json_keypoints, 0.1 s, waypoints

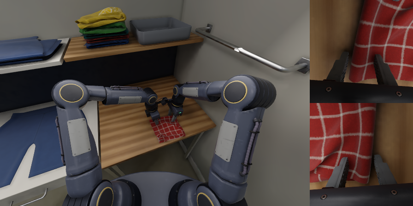R 487 -109 775, -8 14 -99, 94 33 -3, 43. L 466 -3 775, 3 -15 -99, -94 -34 3, 43. Base. Head 0 47. Camera 52 0 1384, 68 0 -73, 0 -100 0
{"right": {"points": [496.6, -125.4, 893.2, 457.8, -119.3, 775.6, 517.2, -98.4, 773.9]}, "left": {"points": [462.7, 15.1, 893.5, 436.3, -14.1, 775.9, 495.6, 7.3, 774.1]}, "base": [0.0, 0.0, 0.000], "head": [0.002, 0.821]}

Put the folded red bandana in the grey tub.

{"right": {"points": [496.5, -125.4, 889.3, 460.0, -118.4, 771.5, 514.8, -99.2, 770.0]}, "left": {"points": [462.6, 14.7, 891.0, 438.5, -13.3, 773.2, 493.2, 6.3, 771.7]}, "base": [-0.1, 0.0, 0.000], "head": [0.006, 0.821]}
